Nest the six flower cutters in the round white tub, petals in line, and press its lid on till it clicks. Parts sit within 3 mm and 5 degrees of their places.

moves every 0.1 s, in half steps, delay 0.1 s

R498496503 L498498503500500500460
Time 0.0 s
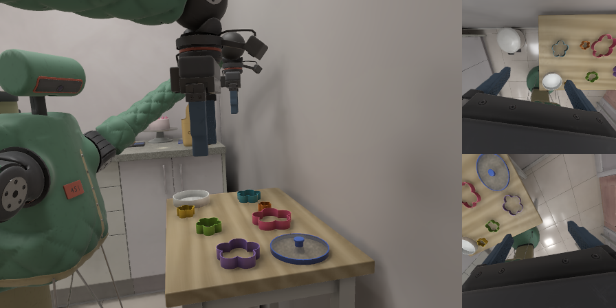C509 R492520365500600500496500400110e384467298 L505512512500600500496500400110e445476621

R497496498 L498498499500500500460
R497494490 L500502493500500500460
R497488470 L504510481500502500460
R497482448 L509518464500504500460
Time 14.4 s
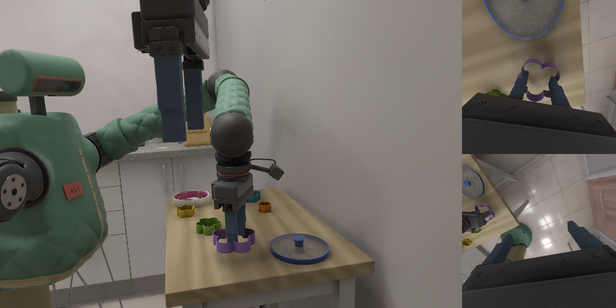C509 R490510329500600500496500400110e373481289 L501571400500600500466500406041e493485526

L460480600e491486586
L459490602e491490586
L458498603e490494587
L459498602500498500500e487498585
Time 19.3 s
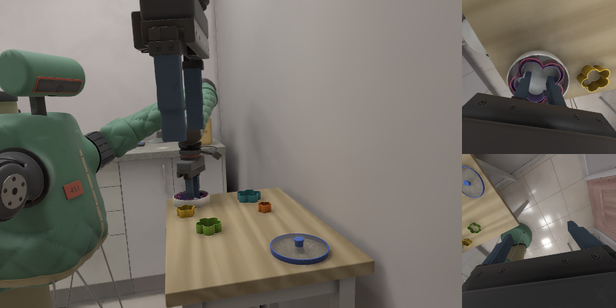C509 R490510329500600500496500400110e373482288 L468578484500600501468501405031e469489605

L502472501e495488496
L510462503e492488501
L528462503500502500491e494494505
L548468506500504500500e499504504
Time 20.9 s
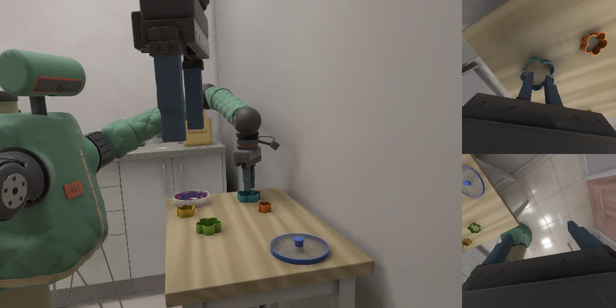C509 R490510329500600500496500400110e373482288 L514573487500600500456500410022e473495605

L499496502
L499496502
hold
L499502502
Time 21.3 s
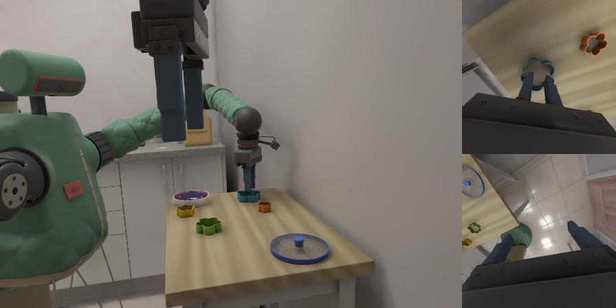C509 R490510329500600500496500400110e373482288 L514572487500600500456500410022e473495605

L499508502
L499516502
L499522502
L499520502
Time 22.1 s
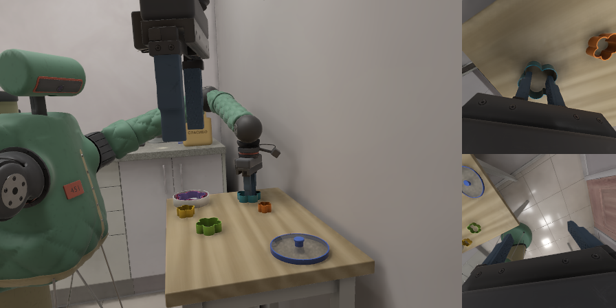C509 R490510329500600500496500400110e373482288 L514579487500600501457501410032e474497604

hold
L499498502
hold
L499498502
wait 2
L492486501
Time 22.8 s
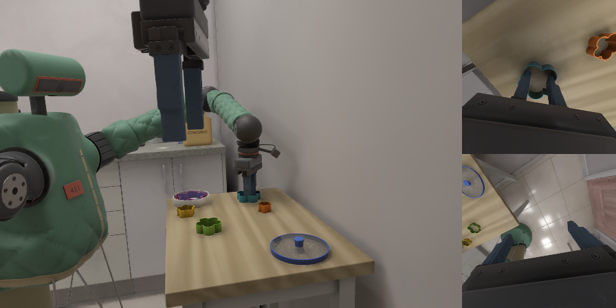C509 R490510329500600500496500400110e373482288 L514579487500600500456500410032e474498604

L480474500500498500500e497486498
L458458499e489476502
L437452498500496500500e484472505
L412456497500494500500e481474508
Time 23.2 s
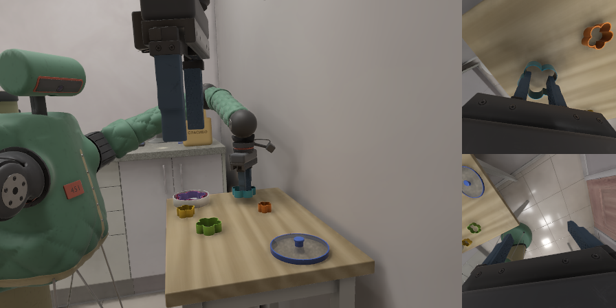C509 R490510329500600500496500400110e373482288 L507572486500600500458500409032e471493606

L396468495500492500500e481476508
L388484496500490500500e486480502
L389496495500490500500e490482500
R499496502 L398504496499492502500e495486496
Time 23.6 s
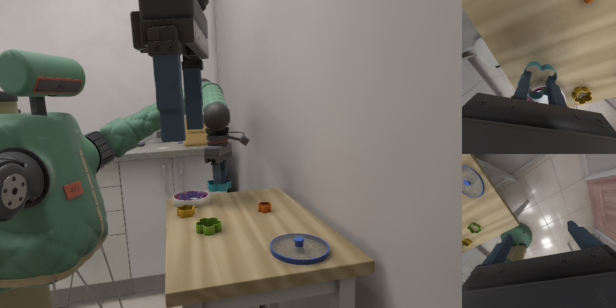C509 R490510329500600500496500400110e373482288 L485568485501600501464501407032e467487607

L411506496499494502500
L431506499
L448506499500496503500
L467504501
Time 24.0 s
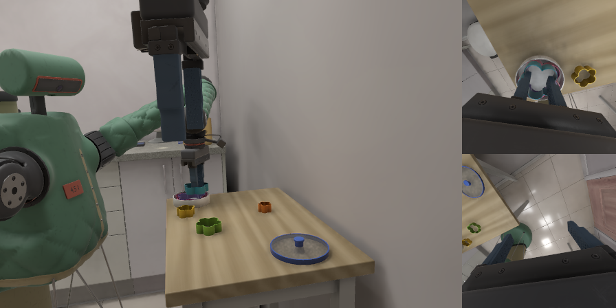C509 R490510329500600500496500400110e373482288 L470570485500600500467500406032e466485607

L483502500500498500500
L492500501
hold
hold
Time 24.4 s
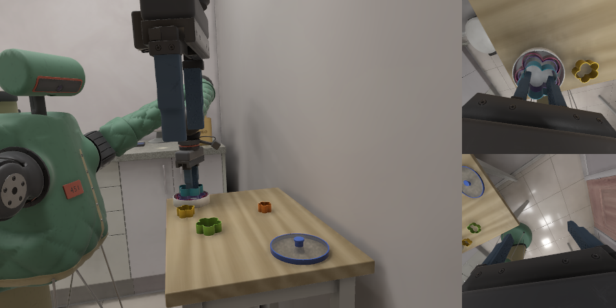C509 R490510329500600500496500400110e373482288 L468570485500600500468501405032e466485607

hold
L499502502
L499508502
L499516502
L499524502
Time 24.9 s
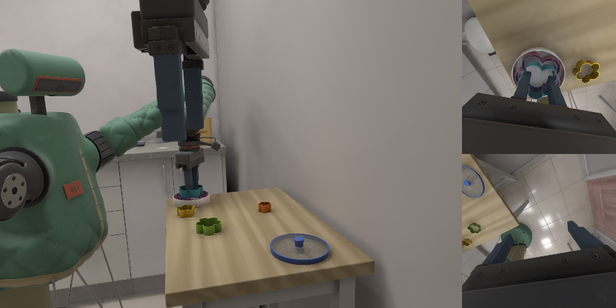C509 R490510329500600500496500400110e373482288 L468572485500600500468500405032e467486606

L499526502e513512490
L496524502e512510491
L497516500e510508493
L499508502
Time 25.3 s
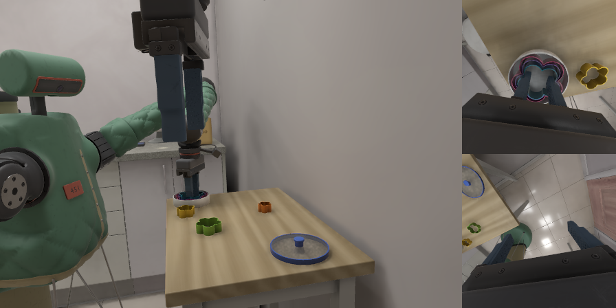C509 R490510329500600500496500400110e373482288 L468577484500600500468500405032e468488605

L499502502
hold
hold
L498498503500500500490
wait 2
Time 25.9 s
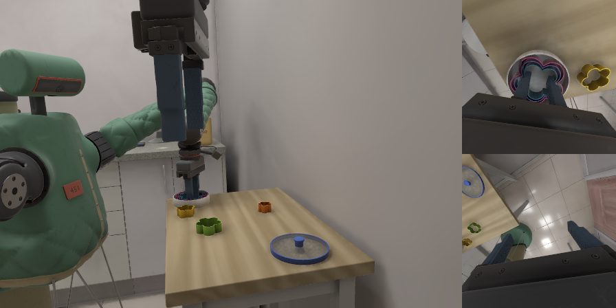C509 R490510329500600500496500400110e373482288 L468578484500600501468501405032e469488605

hold
L499494502
L497484500
L500472497
L502462491
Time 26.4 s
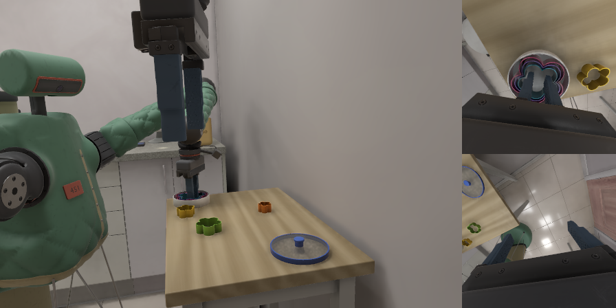C509 R490510329500600500496500400110e373482288 L468576484500600501468501405022e468487606

L506460475500498500492
L512468454e524478451
L519480432499496502500e539480427
L526490412e550482405
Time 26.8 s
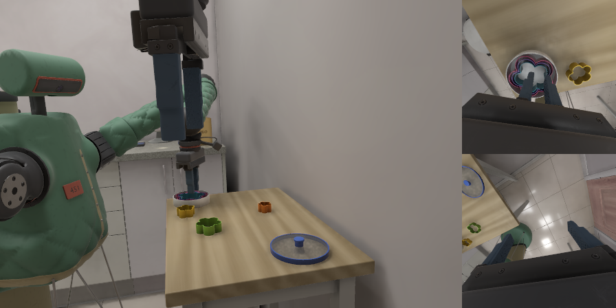C509 R490510329500600500496500400110e373482288 L470569477500600501469501405014e471482597

L528496399498496499500
L528498396498494499500
L528500396498494499500e548498389
L528502399498494499500e542500389
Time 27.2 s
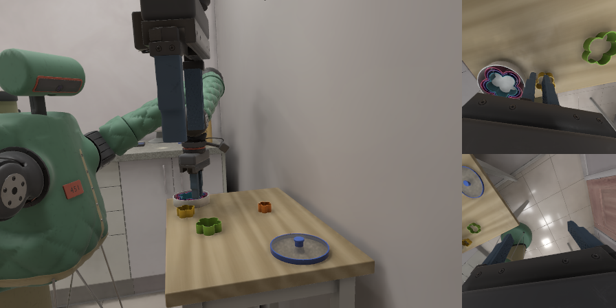C509 R490510329500600500496500400110e373482288 L476569456499600500473500404014e481479575

L526504402e537504393
L524508411498496499500e533510405
L519510427e527514420
L514508448498496499500e521514441
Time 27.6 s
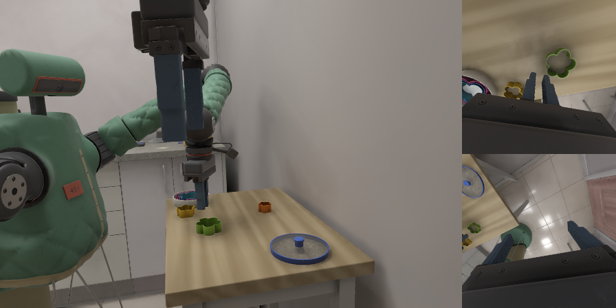C509 R490510329500600500496500400110e373482288 L481570438500600500475500403014e486479559

L508506469e515514459
L505502484e510512473
L500502493e508510483
hold
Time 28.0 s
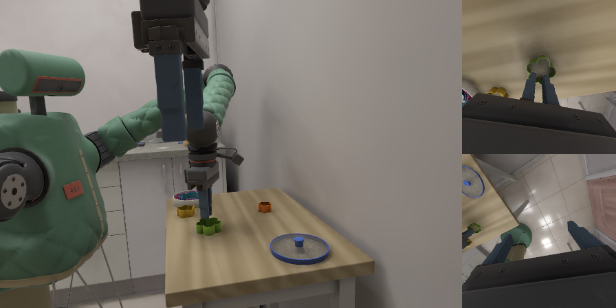C509 R490510329500600500496500400110e373481289 L483572430500600500477500403014e488480551

hold
L499496502
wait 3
L498496503
hold
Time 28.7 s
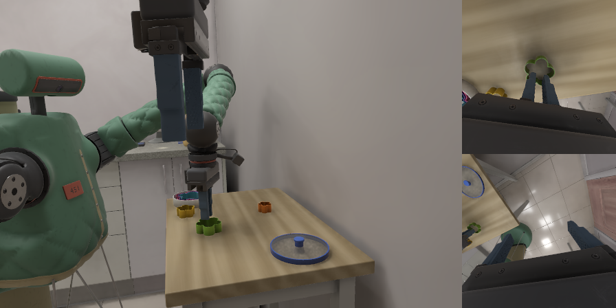C509 R490510329500600500496500400110e373481288 L483572429500600500477500403014e488480550

hold
hold
L499504502
L499512502
L498520503
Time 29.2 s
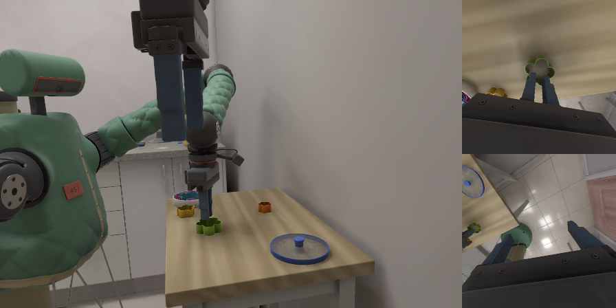C509 R490510329500600500496500400110e373481289 L483574429500600500477500403014e489481550

L498524503
L499520502
L499514502500502500511
hold
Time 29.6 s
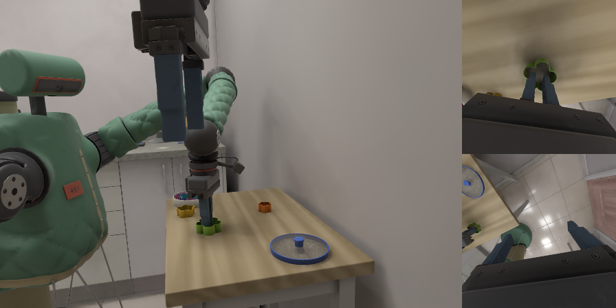C509 R490510329500600500496500400110e373481289 L484578430500600500476500403014e490483550

L498502503500500500500
hold
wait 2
L496488509500498500500
L491474518500496500500
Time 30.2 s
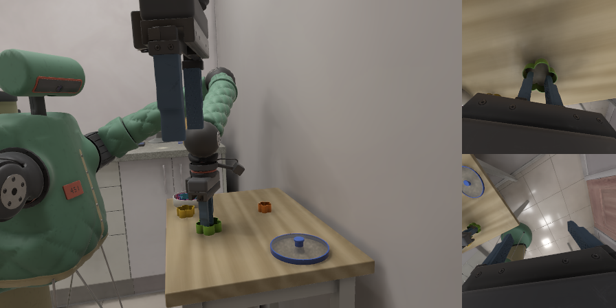C509 R490510329500600500496500400110e373481289 L483578430500600500477500403024e490483550

L486458539500490500500e483478532
L479450559500484500500e473470553
L472454584500476500500e466470577
L466466599500472500500e462480589
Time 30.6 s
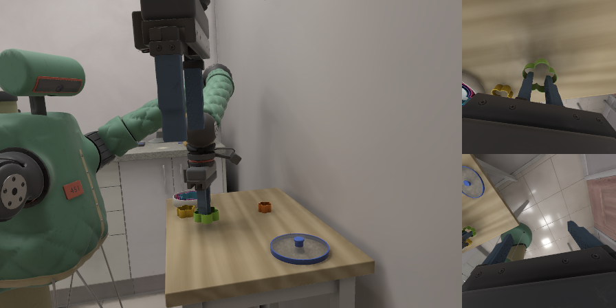C509 R490510329500600500496500400110e373481288 L480570439500600500485500401024e484477562

L464482605500470500500e460488595
L463492610500470500500e456494597
L463500610502470501500e454500598
L463500607502470501500e453504597
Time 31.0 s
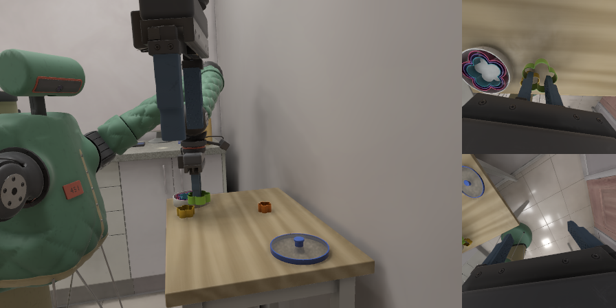C509 R490510329500600500496500400110e373482288 L473567461500600500506500400024e474474584

L467504595500474500500e455508584
L471506583500476500500e460510575
L477508565502482501500e470512557
L484506548502486501500e479512539
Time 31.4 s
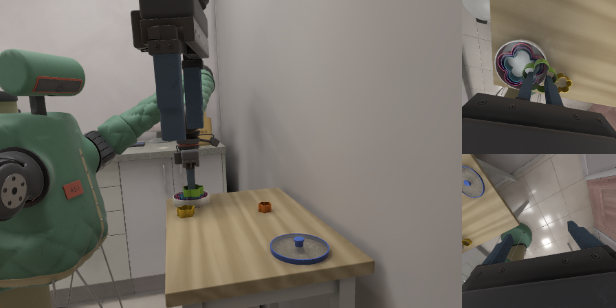C509 R490510329500600500496500400110e373482288 L467569479500600499525499403024e464475601

L490504530
L492500517500496500500
hold
L498498503
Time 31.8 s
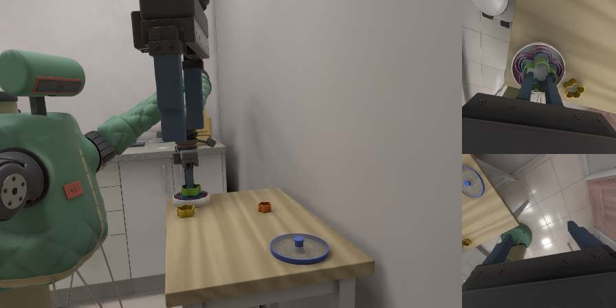C509 R490510329500600500496500400110e373482288 L465570485500600500530500404024e462476605

hold
hold
L499502502
L499508502
L498516503500498500500
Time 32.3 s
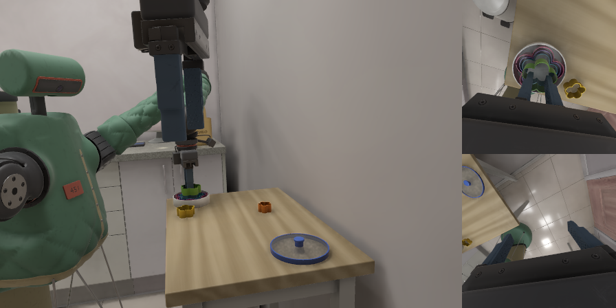C509 R490510329500600500496500400110e373482288 L466570485500600500529500404024e462476605

L498522503
L498526503
L499524502
L499516502
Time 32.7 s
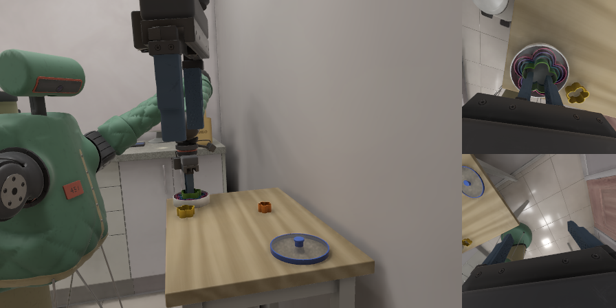C509 R490510329500600500496500400110e373482288 L466575485499600500530500405024e464479604

L499508502
L497504500
L497500500
hold
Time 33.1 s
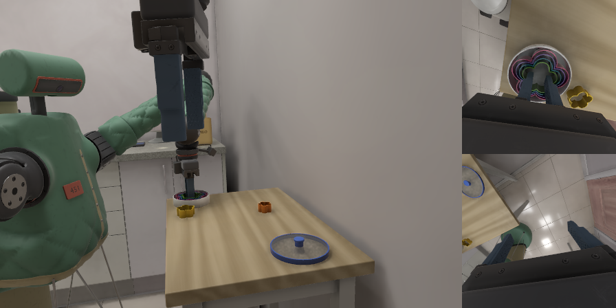C509 R490510329500600500496500400110e373482288 L466578485500600500530500405024e465480603

hold
hold
L499498502500500500490
hold
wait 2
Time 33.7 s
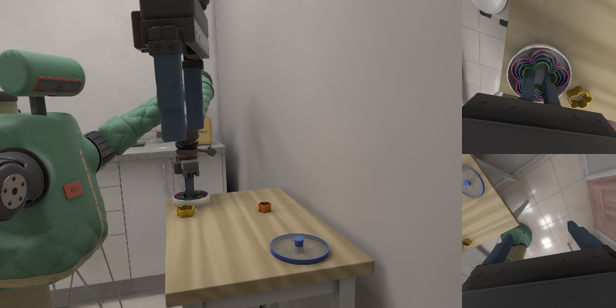C509 R490510329500600500496500400110e373482288 L466578485499600500530500405014e465480603

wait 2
L498492503
L498484503
L498472496e496486495
L498464489500498500500e498478486
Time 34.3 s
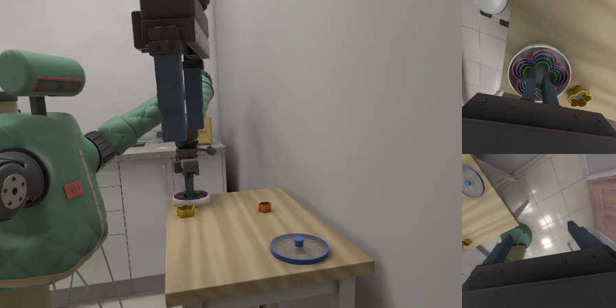C509 R490510329500600500496500400110e373482288 L466576485499600500530500405014e465479604

L498464469500492500487
L499474444500486500500
L498488422500482500500
L498500412500480500500e544472393
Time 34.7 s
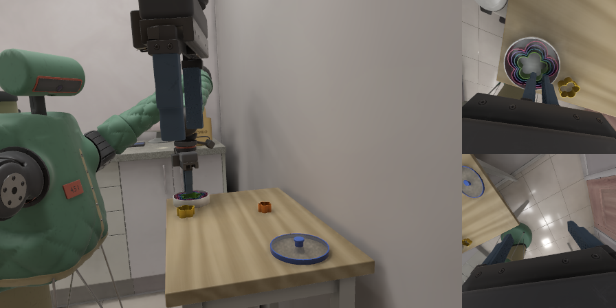C509 R490510329500600500496500400110e373482288 L465570478499600500535500406003e466473597

L498508419498480499500
L497510433498484499500
L497508458498490499500
L497504478498494499500
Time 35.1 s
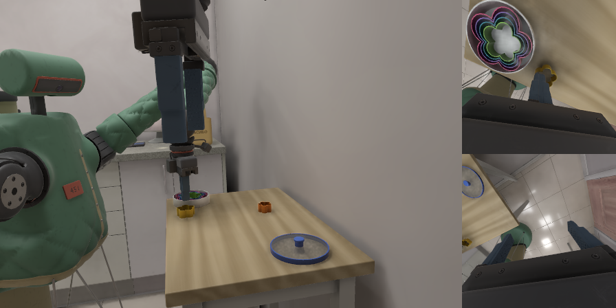C509 R490510329500600500496500400110e373481288 L465572460500600500548501412000e474468575

L499500492
hold
L499498502500500500500
hold
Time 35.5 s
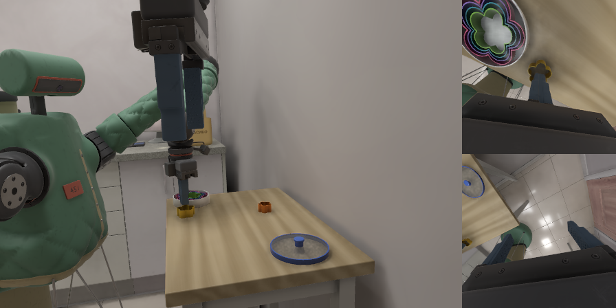C509 R490510329500600500496500400110e373481288 L465572458500600500550500413000e474468574

hold
L497504500
L497510500
L497518500
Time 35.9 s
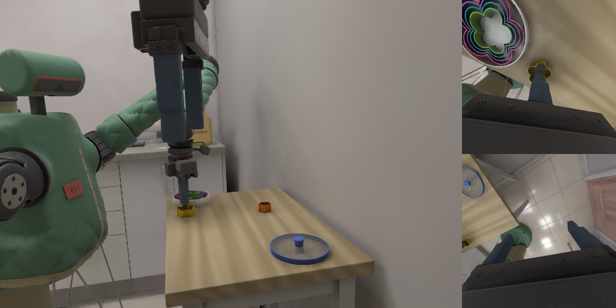C509 R490510329500600500496500400110e373481288 L465573458500600500550500413000e475468573

L499522502
L499522502
L498516503500500500516
hold
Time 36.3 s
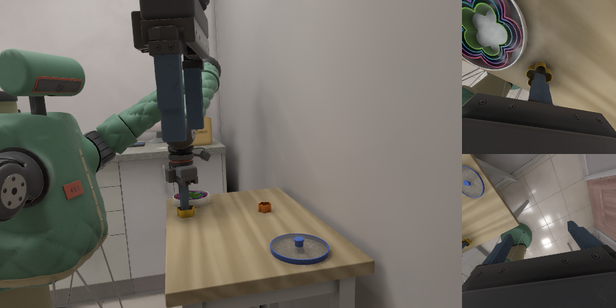C509 R490510329500600500496500400110e373481288 L465578458500600500550500413000e477470572

hold
hold
hold
hold
L499486502e498496496
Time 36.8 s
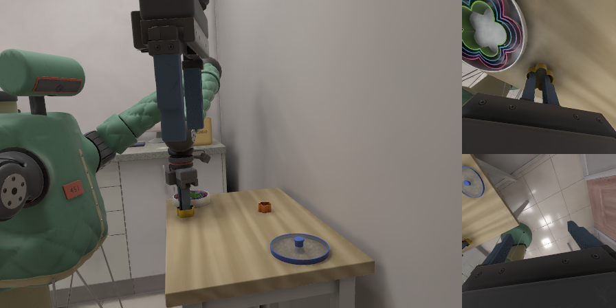C509 R490510329500600500496500400110e373481288 L465578458500600500550500413014e477470572

L498474503e493490502
L497458510500502500500e485490516
L498452523500504500500e482494534
L500458547500510500500e476504559
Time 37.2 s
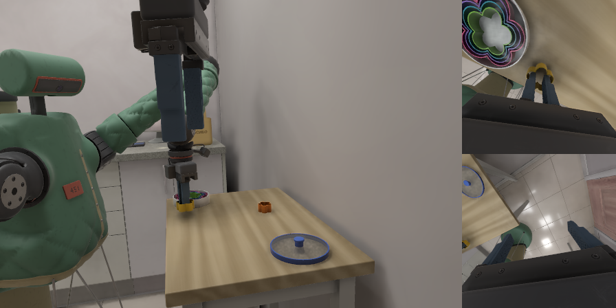C509 R490510329500600500496500400110e373482288 L465573459500600500549500413014e475468573

L499472572500516500500e473516580
L500488590500520500500e470532595
L501500593500522500500e468538596
L500508580500518500500e473538580
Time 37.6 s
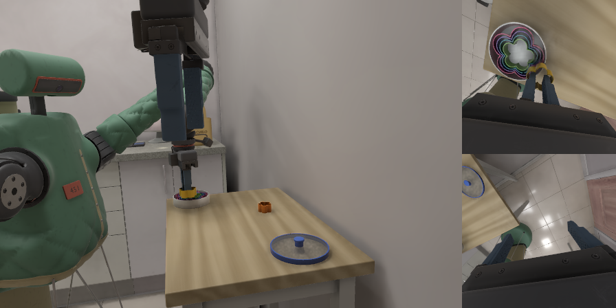C509 R490510329500600500496500400110e373482288 L466569476500600500537500407014e466472595

L499506559500514500500e479528554
L498502536e490518530
L498500519500504500500
L498500509
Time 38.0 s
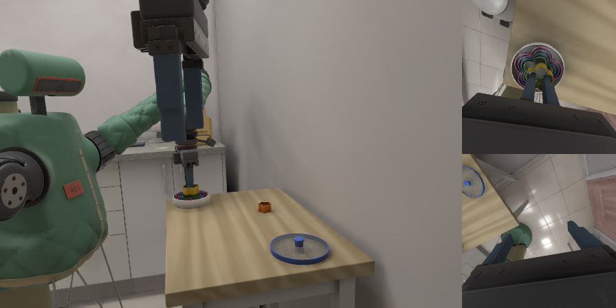C509 R490510329500600500496500400110e373482288 L466570484500600500531500405014e462476604

hold
hold
hold
L497502500501502498500
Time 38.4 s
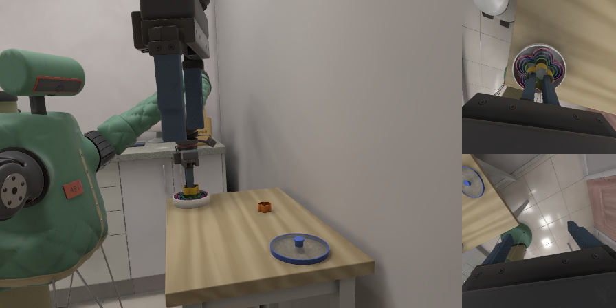C509 R490510329500600500496500400110e373482288 L466570485500600500530500405014e462476605

L499508502
L499516502
L498522503
L498526503
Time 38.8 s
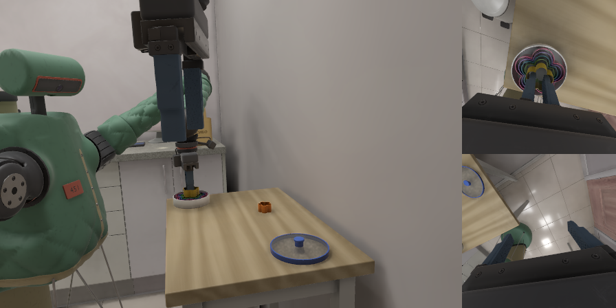C509 R490510329500600500496500400110e373482288 L466573485500600500529500404014e463478604

L498524503
L499516502500500500500
L499510502
hold
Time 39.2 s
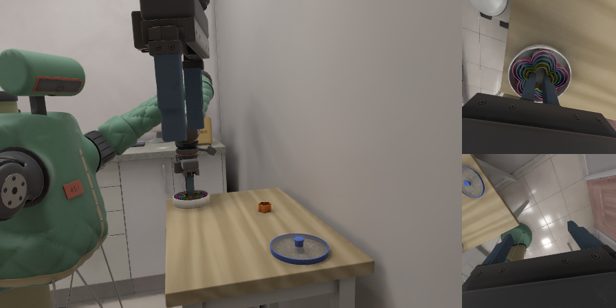C509 R490510329500600500496500400110e373482288 L466578485500600500529500404014e465480603

hold
hold
L497498500500500500493
L497498500500500500493
L499498502500500500493
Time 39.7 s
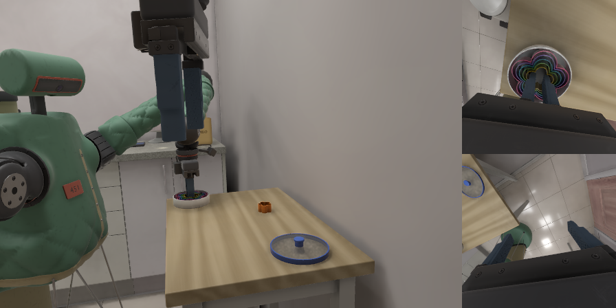C509 R490510329500600500496500400110e373482288 L466578485500600500529500404014e465480603

L499498502500500500494
L499498502500500500495
hold
hold
